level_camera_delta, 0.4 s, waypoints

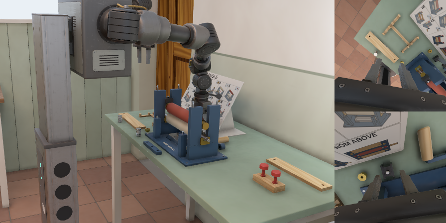R 175 516 1645, 4 100 1, 40 0 -92, 47. L -115 259 1883, 0 100 -1, 84 0 -54, 43. Base. Camera 582, 1 27 96, 100 -3 0

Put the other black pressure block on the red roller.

R497515506501501500500 L500500499500500500500 B500500500
